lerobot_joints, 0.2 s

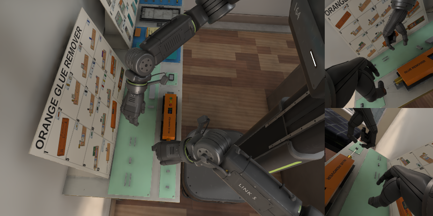R joints 30 17 -56 78 58 -53 -35, 450 19 43, -7 3 -100, 29 96 0, 25, tips 12 11 105, 13 59 106, 5 37 62, -8 34 56, -18 33 50. L joints -14 30 -34 120 -8 -59 55, 352 126 58, 1 -16 -99, -100 -7 0, 6, tips 15 -26 90, 15 -53 91, 5 -37 62, -9 -33 55, -18 -33 50. Torso joints 921. Base. Camera 369 298 687, 1 -45 -89, -100 -6 2
{"right_j1.pos": 29.7, "right_j2.pos": 16.8, "right_j3.pos": -55.9, "right_j4.pos": 77.6, "right_j5.pos": 58.0, "right_j6.pos": -53.4, "right_j7.pos": -35.3, "right_grip.pos": 30, "right_thumb_x.pos": 12.5, "right_thumb_y.pos": 10.5, "right_thumb_z.pos": 105.1, "right_index_x.pos": 12.6, "right_index_y.pos": 58.5, "right_index_z.pos": 105.8, "right_middle_x.pos": 5.2, "right_middle_y.pos": 36.8, "right_middle_z.pos": 62.3, "right_ring_x.pos": -8.3, "right_ring_y.pos": 33.9, "right_ring_z.pos": 55.5, "right_little_x.pos": -17.7, "right_little_y.pos": 33.0, "right_little_z.pos": 49.8, "left_j1.pos": -14.0, "left_j2.pos": 29.5, "left_j3.pos": -33.6, "left_j4.pos": 119.6, "left_j5.pos": -7.8, "left_j6.pos": -59.5, "left_j7.pos": 55.0, "left_grip.pos": 8, "left_thumb_x.pos": 14.6, "left_thumb_y.pos": -26.1, "left_thumb_z.pos": 90.3, "left_index_x.pos": 14.9, "left_index_y.pos": -53.3, "left_index_z.pos": 91.3, "left_middle_x.pos": 5.4, "left_middle_y.pos": -36.6, "left_middle_z.pos": 62.3, "left_ring_x.pos": -8.6, "left_ring_y.pos": -33.3, "left_ring_z.pos": 55.1, "left_little_x.pos": -17.7, "left_little_y.pos": -32.5, "left_little_z.pos": 49.8, "t1.pos": 920.8, "forward.pos": 0.0, "left.pos": 0.0, "turn_left.pos": 0.0}

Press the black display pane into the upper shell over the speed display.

{"right_j1.pos": 22.8, "right_j2.pos": 23.9, "right_j3.pos": -51.7, "right_j4.pos": 87.6, "right_j5.pos": 52.8, "right_j6.pos": -51.6, "right_j7.pos": -21.3, "right_grip.pos": 18, "right_thumb_x.pos": 12.5, "right_thumb_y.pos": 19.5, "right_thumb_z.pos": 104.1, "right_index_x.pos": 12.6, "right_index_y.pos": 54.1, "right_index_z.pos": 104.8, "right_middle_x.pos": 5.2, "right_middle_y.pos": 36.9, "right_middle_z.pos": 62.3, "right_ring_x.pos": -8.3, "right_ring_y.pos": 34.2, "right_ring_z.pos": 55.1, "right_little_x.pos": -18.3, "right_little_y.pos": 33.0, "right_little_z.pos": 49.3, "left_j1.pos": -13.3, "left_j2.pos": 39.9, "left_j3.pos": -27.3, "left_j4.pos": 125.4, "left_j5.pos": 5.6, "left_j6.pos": -59.0, "left_j7.pos": 52.5, "left_grip.pos": 8, "left_thumb_x.pos": 14.7, "left_thumb_y.pos": -26.1, "left_thumb_z.pos": 90.3, "left_index_x.pos": 14.8, "left_index_y.pos": -53.2, "left_index_z.pos": 91.3, "left_middle_x.pos": 5.4, "left_middle_y.pos": -36.7, "left_middle_z.pos": 61.8, "left_ring_x.pos": -8.7, "left_ring_y.pos": -33.3, "left_ring_z.pos": 55.3, "left_little_x.pos": -17.4, "left_little_y.pos": -32.6, "left_little_z.pos": 49.8, "t1.pos": 920.8, "forward.pos": 0.0, "left.pos": 0.0, "turn_left.pos": 0.0}
